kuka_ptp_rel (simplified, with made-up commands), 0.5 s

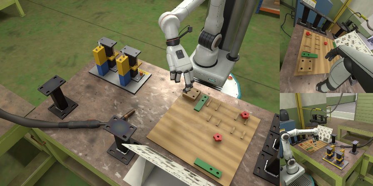R joints 13 -5 107 13 79 -103, 524 17 155, 0 -5 -100, 56 83 -4, 112, tips 21 0 177, 34 133 178, 9 133 178, -14 57 94, -31 55 85. Torso joints 172. Base. Camera 1283 312 981, -53 -39 -76, -54 84 -5

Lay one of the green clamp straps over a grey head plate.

PTP_REL {A1 -9.28, A2 7.54, A3 -1.18, A4 2.13, A5 2.30, A6 -14.17}
GRIP(112.4)
